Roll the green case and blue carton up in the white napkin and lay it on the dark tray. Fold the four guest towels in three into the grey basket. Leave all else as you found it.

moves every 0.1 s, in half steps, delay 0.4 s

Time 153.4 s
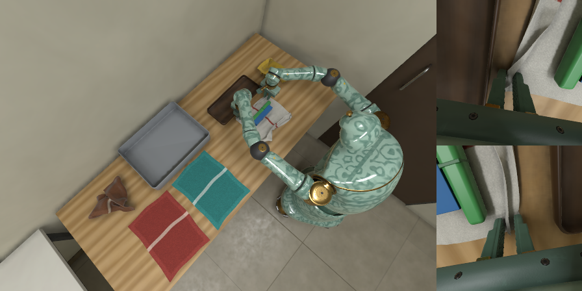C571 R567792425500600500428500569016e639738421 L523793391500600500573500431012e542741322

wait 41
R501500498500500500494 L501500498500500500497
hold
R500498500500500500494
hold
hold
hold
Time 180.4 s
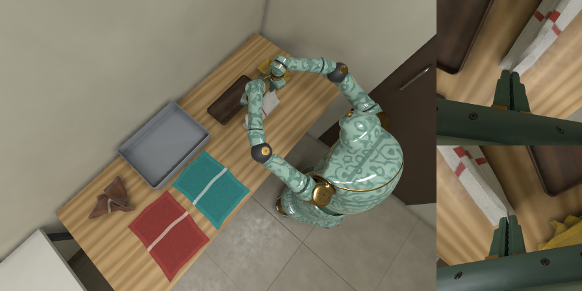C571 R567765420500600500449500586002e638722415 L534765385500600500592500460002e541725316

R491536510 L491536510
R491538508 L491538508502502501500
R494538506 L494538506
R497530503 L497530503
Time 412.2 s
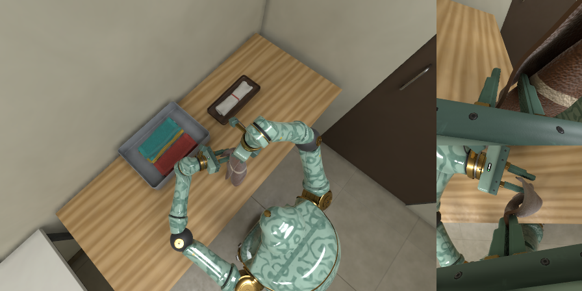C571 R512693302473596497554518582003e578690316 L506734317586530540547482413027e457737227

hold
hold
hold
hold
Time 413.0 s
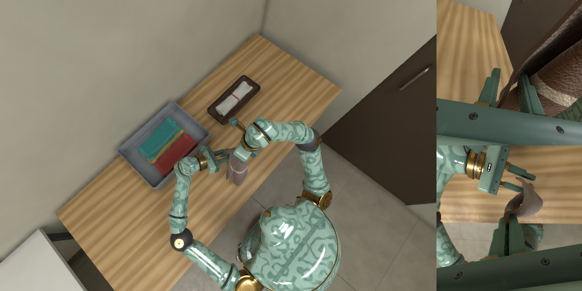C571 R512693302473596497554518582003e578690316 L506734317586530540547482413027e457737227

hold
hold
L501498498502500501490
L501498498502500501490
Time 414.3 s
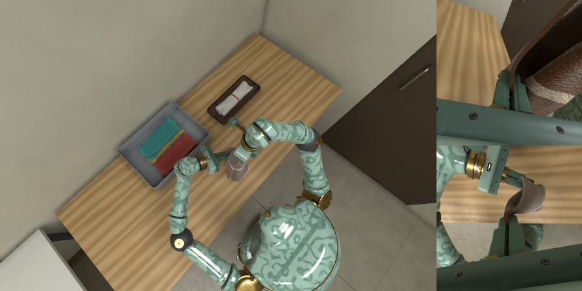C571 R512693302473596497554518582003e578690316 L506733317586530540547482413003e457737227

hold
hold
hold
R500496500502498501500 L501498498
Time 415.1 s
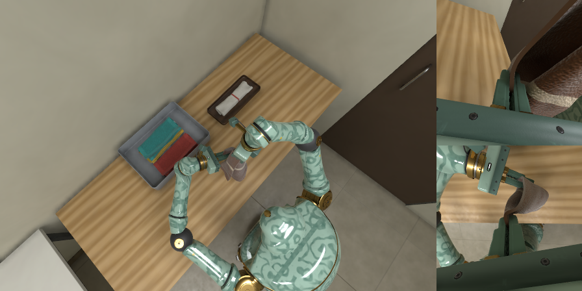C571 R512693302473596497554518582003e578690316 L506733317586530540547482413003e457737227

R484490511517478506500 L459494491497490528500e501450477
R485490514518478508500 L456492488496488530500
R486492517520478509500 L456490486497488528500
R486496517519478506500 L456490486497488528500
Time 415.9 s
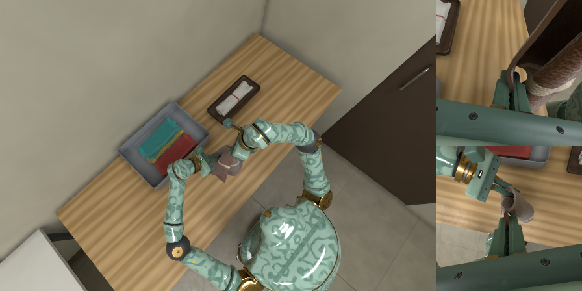C571 R507690306465593508533505594003e578689315 L494732314570554547559494420003e457724220

R488498523522478505500 L454482479499488527500
R488500523522480505500 L454480479499486527500
R486504523520480502500 L455476477499486527500
R486508523520480502500 L455474477499488527500
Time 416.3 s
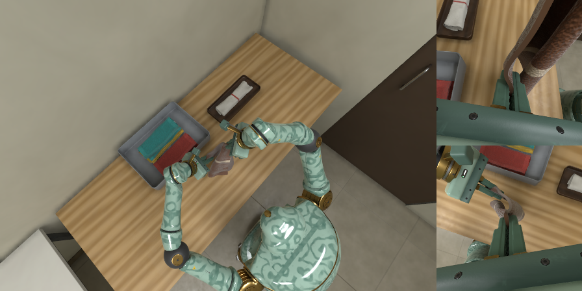C571 R504690310460591515519492598003e578689315 L484729311554567552566506425003e457716215

R486510525522480503500e498518520 L457472477501488528500
R486512525523480501500 L459472478501486528500
R482514523523482501500 L461470479501486528500
R480514521523482501500 L462468481501488528500
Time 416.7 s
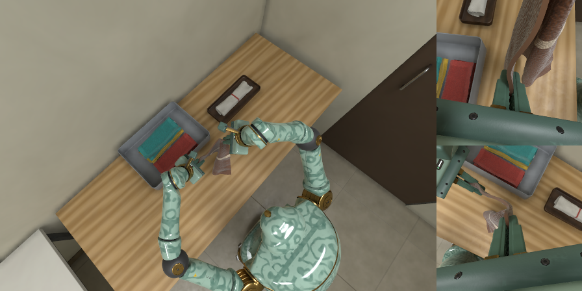C571 R501691316455587522504478597003e579691318 L474726306535576556570518431003e458709209

R479514518523482501500 L466468482501488528500
R477514518523482499500 L466468482503486528500
R474514517523482499500 L467468485504486527500
R474514515523482499500 L469466486504488527500e508486488
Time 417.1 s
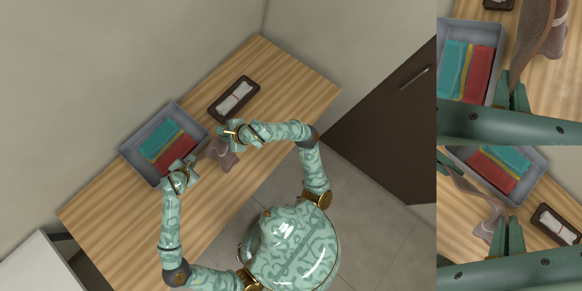C571 R498694321451582529491462592003e579694322 L465720302514580558571533438003e460703203

R474514515523482499500 L470470488504488527500e503492490
R474512515523482499500 L470470490506488527500e501496492
R473512512523484499500 L471470491506486527500e499500496
R472512510524484497500 L471472491506486527500e499500496
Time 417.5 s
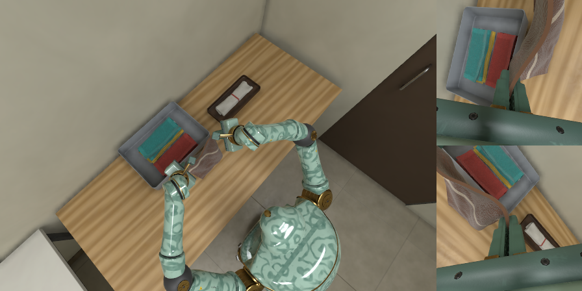C571 R492697325447577535480448583003e578697324 L457714298493580560569547445003e463698199

R470508507524484497500 L471474493506488527500e499498496
R471506505524486497500 L475474492506490527500e500498494
R477506505520488498500 L480480496505490523500e498502499
R484504503515492499500 L488486498503494516500e497504501
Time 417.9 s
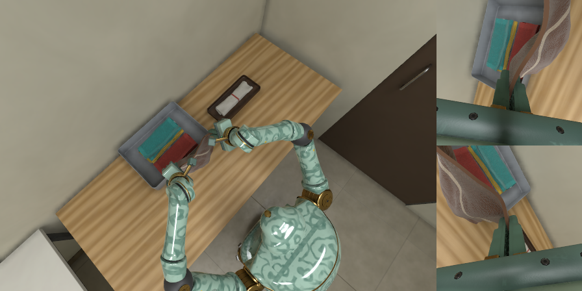C571 R487700329443571541470435570003e576700326 L451708296473575561563562453003e464697198

R493500502 L494492500502496507500
R499498497502498501500 L499496497501498503500
hold
hold
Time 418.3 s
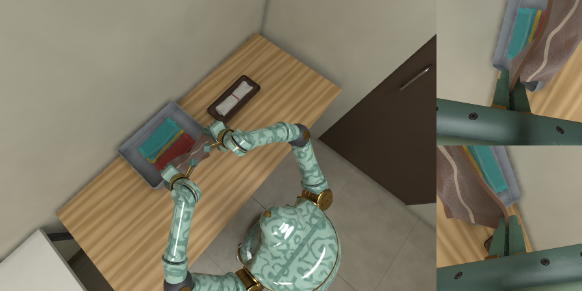C571 R480702330440565546462426555003e573701326 L445703295455566560555574460003e464697197

hold
hold
hold
hold
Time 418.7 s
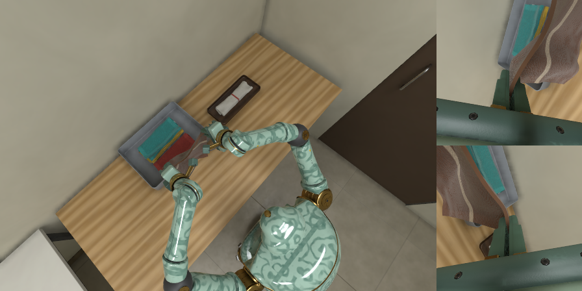C571 R479702331439564547461424552003e573702326 L444702295452564560553576462003e463697197

hold
hold
hold
hold
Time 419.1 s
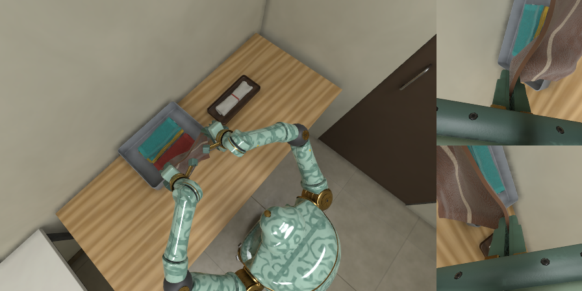C571 R479702331439564547461424552003e573702326 L444702295452564560553576462003e463697197

hold
hold
hold
hold
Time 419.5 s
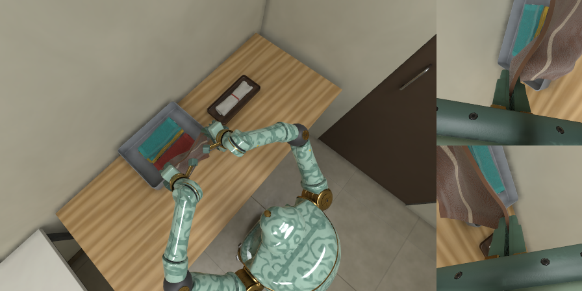C571 R479702331439564547461424552003e573702326 L444702295452564560553576462003e463697197

hold
hold
hold
hold
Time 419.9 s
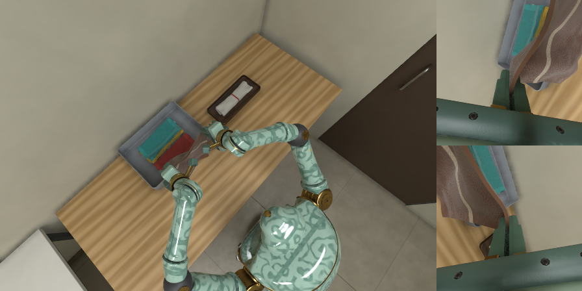C571 R479702331439564547461424552003e573702326 L444702295452564560553576462003e463697197

hold
hold
hold
hold
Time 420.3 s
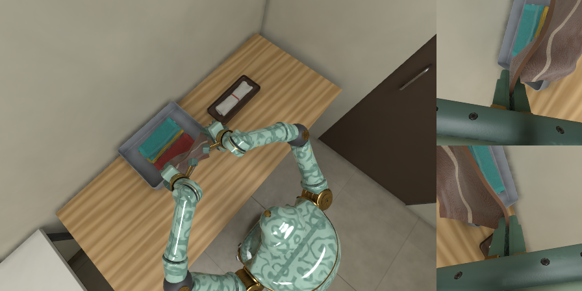C571 R479702331439564547461424552003e573702326 L444702295452564560553576462003e463697197

hold
hold
hold
hold
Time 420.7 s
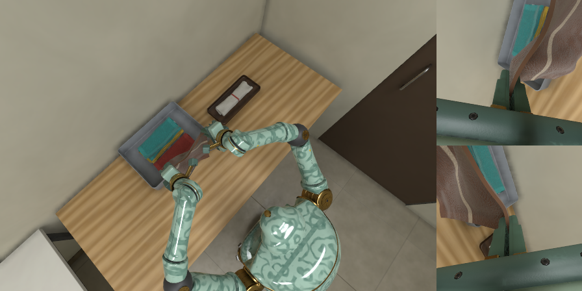C571 R479702331439564547461424552003e573702326 L444702295452564560553576462003e463697197

hold
hold
hold
hold
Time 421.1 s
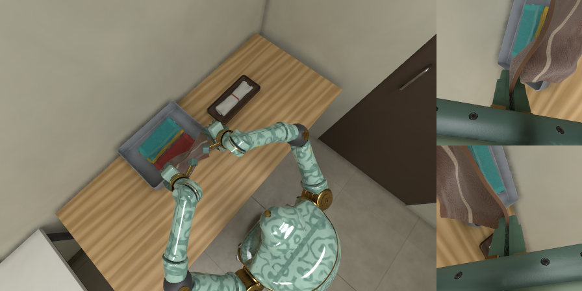C571 R479702331439564547461424552003e573702326 L444702295452564560553576462003e463697197

hold
hold
hold
hold
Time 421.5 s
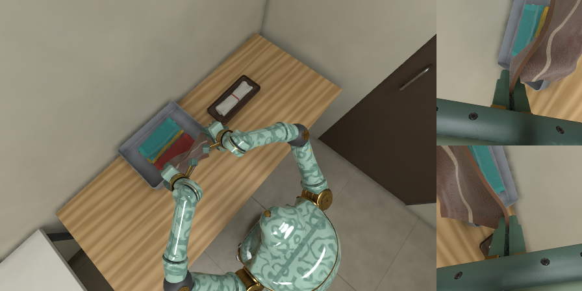C571 R479702331439564547461424552003e573702326 L444702295452564560553576462003e463697197

hold
hold
hold
hold
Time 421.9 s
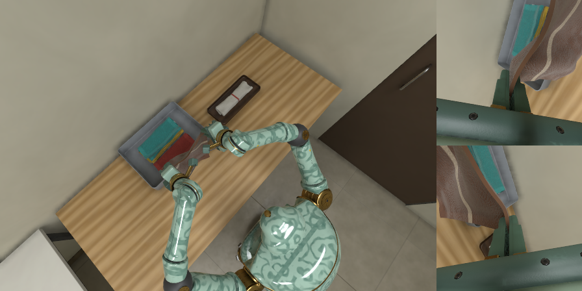C571 R479702331439564547461424552003e573702326 L444702295452564560553576462003e463697197

hold
hold
R499504502503500497500 L495510503499500504500
R496512505506500496500 L489526507496500505500
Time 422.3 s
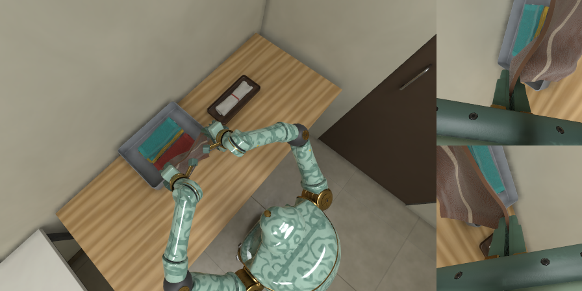C571 R479702331439564547461424552003e573702326 L444702295452564560553576462003e463697197

R494520504506500494500 L485542508492500504500
R497528503505498491500 L488548504491502503500
R503532499501498490500 L494548498491502501500
R506534494499500491500 L503544490492500498500
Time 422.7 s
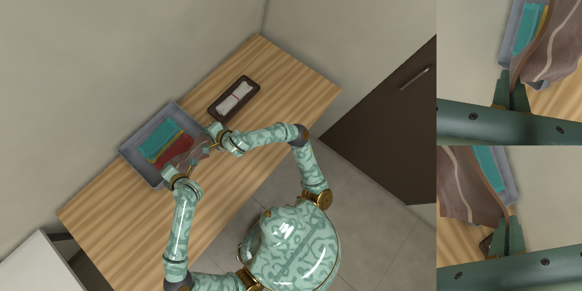C571 R479703331440564548460424551003e573702326 L444704295451564559552576461003e463697197

R518536483494500492500 L515542480493500496500
R528538471492500491500 L527540469492500493500
R535538465490500491500 L533538463490500491500
R535538465491500489500 L535536463490500491500
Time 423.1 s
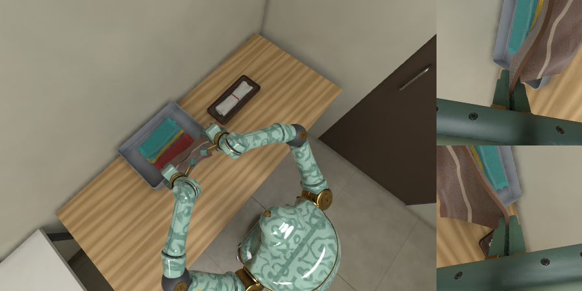C571 R478709332443567549455426549003e572703326 L441714296451567555551574456003e461700198

R534538467489498488500 L533538464489500490500
R534538467487498487500 L533538464487500487500
R534536467487500487500 L533536464487500487500
R532536466489500488500 L535536465487502487500
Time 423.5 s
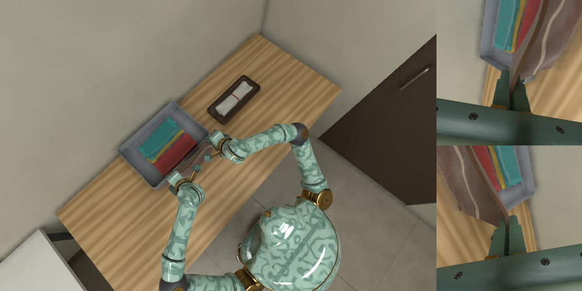C571 R484717326448572545451431553003e574704328 L447723290454573551555569452003e459702195

R532536466489500488500 L533536464487502487500
R533538469487500487500 L532538466487500487500
R533538469487500487500 L531538468489500488500
R531538468487500487500 L531538468489500488500
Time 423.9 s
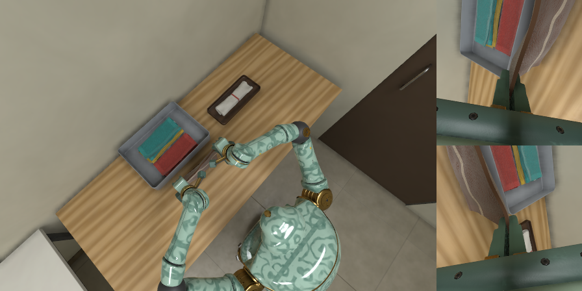C571 R491726319454580539445440558003e576705330 L454731283460580545560560447003e458703191

R530538468489498488500e496520511 L532538466487500487500
R531538470489500488500 L531538468487500487500
R533538471487500487500 L533540469487500487500
R531538468488500486500 L531540468487500487500
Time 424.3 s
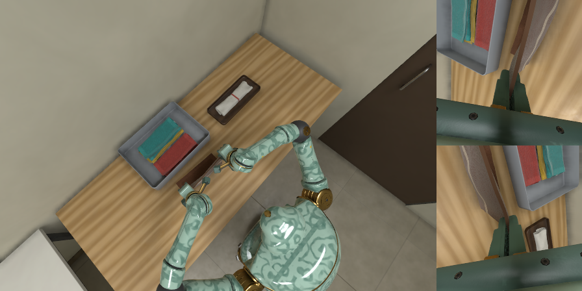C571 R497734313460586532441450563003e577707332 L460739276468586539564550442003e456704188

R531538468488498486500 L531540468487500487500
R531538468487500487500 L531538468487500487500
R533540469485500487500 L533538469487500487500
R533540469486500485500 L533540469488500486500
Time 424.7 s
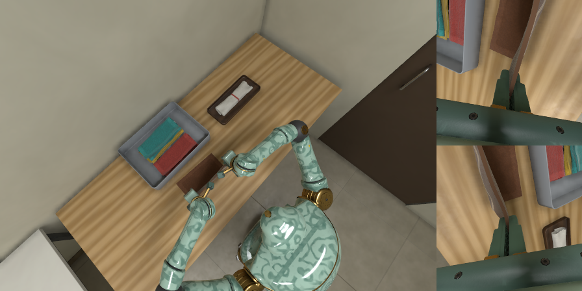C571 R504742306468592524436460566003e577711334 L467748270475592531568540438003e454707187

R531540468486498485500 L531540468486502485500
R531538468487500487500 L531538468486502485500
R533538471485500487500 L533538469485500487500
R533538471486500485500 L531538468485500487500
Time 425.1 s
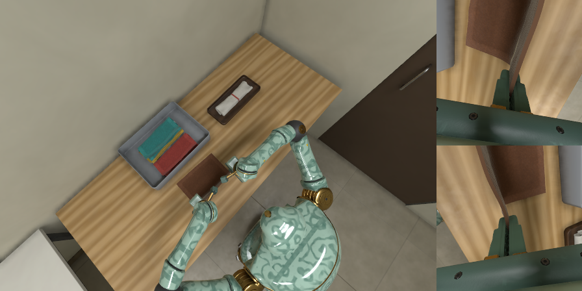C571 R510751300477596516433473569003e576716336 L473756263483596523570528435003e453710186

R525530476489500488500 L525530475489500488500
R516522482492500491500 L518520483492500491500
R509510490 L509508490
hold
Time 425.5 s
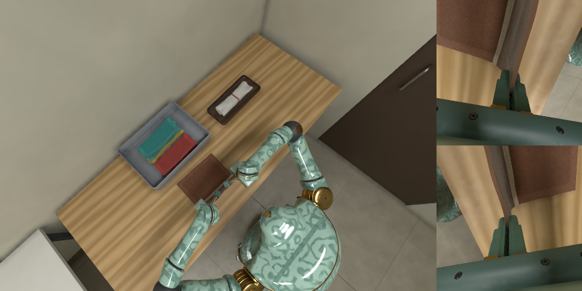C571 R516759294486599506431486571003e575721338 L480765257493599514572514432003e451714186

R503498499498500499500 L501500498
hold
hold
hold
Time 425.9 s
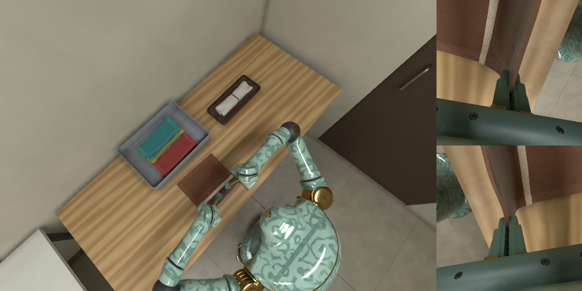C571 R519763291491600502430493571003e574725339 L483769254498600509573508432003e449716186

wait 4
R501510498497500495500 L503508499495500496500
R501522496494500492500 L503520499492500493500
R503532497491498489500 L500530500489500490500
R503532497488498486500 L497532501485500487500
R500528500485500482500 L497526503482500486500
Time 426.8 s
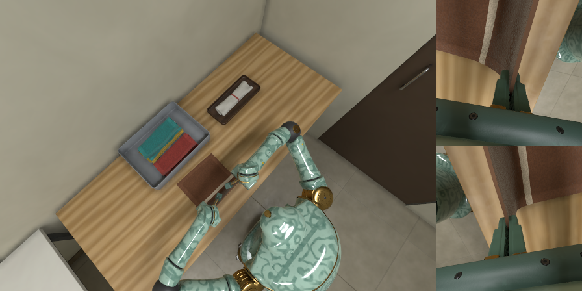C571 R519763291491600501430493571003e575725339 L483769254498600509573508432003e449716186

R497522503483500482500 L494520504482500484500
R491518510483500482500 L493514508483500482500
R485514514483500482500 L491510510482500479500
R482514517483500482500 L487508513481502481500
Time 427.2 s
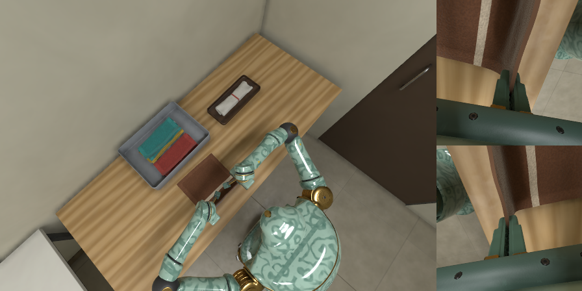C571 R520769290499600495430503571003e573730340 L483774254505600501573497431003e448719189

R481514519483500482500 L487508513483500482500
R483516520483500482500 L490506511483500482500
R484518518485500482500 L488508511482500484500
R484522518485500482500 L489510513484500484500
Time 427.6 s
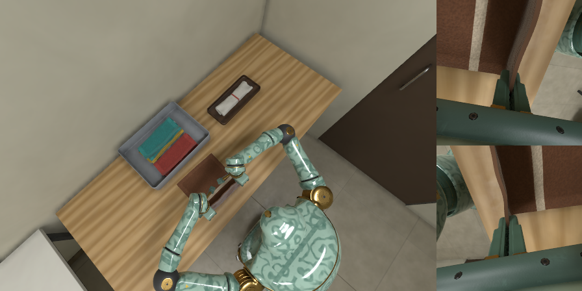C571 R518773292513598483431521569003e571733340 L481778256518598488571479433003e448722195

R484522516485500482500 L489510513484500484500
R484522516484500484500 L488510511485500482500
R484522516484498484500 L488510511483500482500
R485522514482498484500 L490510511482500484500
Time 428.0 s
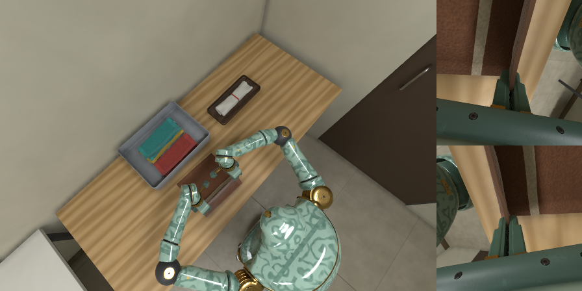C571 R513777296525592470435539565003e567736338 L478780258530592475567461436003e449724202

R487522513484500484500 L490510511484500484500
R491518510488500486500 L493510508487500487500
R494512506492500491500 L496506505492500491500
R497504503495500496500 L497502501
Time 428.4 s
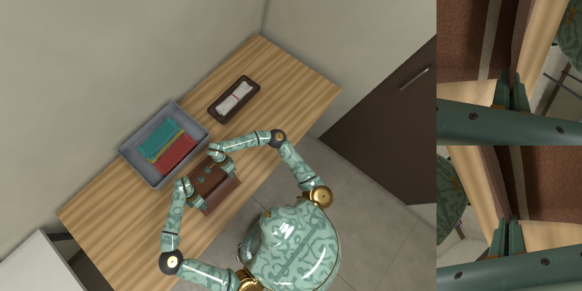C571 R510782300536584460440554560003e561738335 L475782261541584465561446442003e450727209

L500500500499500497500
hold
hold
R503500499501500498517 L503498499500500500517
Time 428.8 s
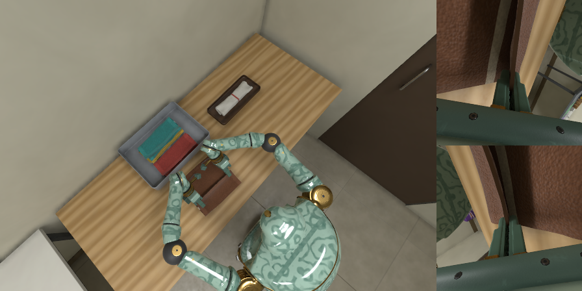C571 R507786302544576452446565554003e555740331 L473785263549576457555435447003e453729216

hold
R501498498500500500500
hold
hold
